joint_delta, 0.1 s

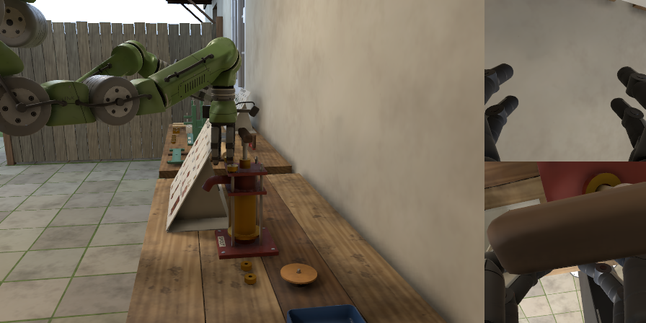R joints -25 20 57 36 120 148 -107, 559 25 229, -1 0 -100, -31 -95 0, 26, tips 18 -20 147, 18 22 147, -18 21 147, -18 -21 146. L joints -6 -54 87 90 0 -71 -53, 568 218 376, 89 19 -41, -21 98 0, 102, tips 18 59 146, 18 -59 146, -18 -59 146, -18 59 146. Torso joints 795. Base. Camera 323 -951 482, 27 93 -25, 96 -28 0

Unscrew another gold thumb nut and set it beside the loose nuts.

R498493506503498502499499t500500500i500499500m500500500r500500500 L500496500505500500500501t500499500i500500500m500500500r500500500
